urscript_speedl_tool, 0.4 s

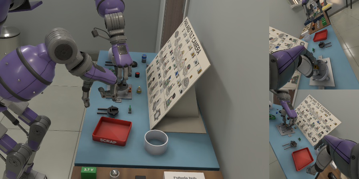R -71 480 663, -1 100 0, 91 1 42, 46, tips 15 5 124, 15 88 125, 7 44 74, -10 40 66. L -29 573 939, -1 100 2, -41 -2 91, 15, tips 15 -31 125, 24 -61 125, 6 -61 125, -10 -41 60. Base. Camera 633, 3 55 83, 100 -6 0

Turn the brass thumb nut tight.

speedl(in_tool([0.000, 0.000, 0.000, 0.00, 0.00, 0.00]), a=5) # right
rq_move(133) # right
set_thumb([0.000, 0.000, 0.000]) # right
set_index([0.000, 0.000, 0.000]) # right
set_middle([0.000, 0.000, 0.000]) # right
set_ring([0.000, 0.000, 0.000]) # right
speedl(in_tool([0.003, -0.003, 0.000, 0.01, 0.04, -1.55]), a=5) # left
rq_move(215) # left
set_thumb([0.000, 0.000, 0.000]) # left
set_index([-0.001, -0.002, 0.000]) # left
set_middle([0.000, 0.000, 0.000]) # left
set_ring([0.000, 0.004, 0.010]) # left
set_base([0.000, 0.000, 0.000])
